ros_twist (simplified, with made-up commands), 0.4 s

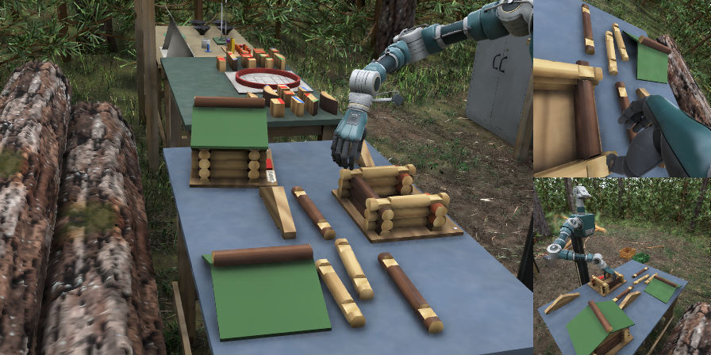R 522 -255 146, -9 -6 -99, 81 58 -11, 49, tips 15 15 124, 21 79 125, 4 78 125, -12 79 122, -28 81 109. Base. Camera 1525 1010 789, -45 -79 -41, -88 48 4

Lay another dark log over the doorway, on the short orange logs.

twist: {linear: {x: 0.109, y: 0.009, z: -0.017}, angular: {x: 0.04, y: -0.10, z: -0.70}}
gripper: {position: 0.049}
thumb: {thumb_x: 0.000, thumb_y: 0.000, thumb_z: 0.000}
index: {index_x: 0.000, index_y: 0.000, index_z: 0.000}
middle: {middle_x: 0.000, middle_y: 0.000, middle_z: 0.000}
ring: {ring_x: 0.000, ring_y: 0.000, ring_z: 0.000}
little: {little_x: 0.000, little_y: 0.000, little_z: 0.000}
cmd_vel: {linear: {x: 0.000, y: 0.000}, angular: {z: 0.000}}
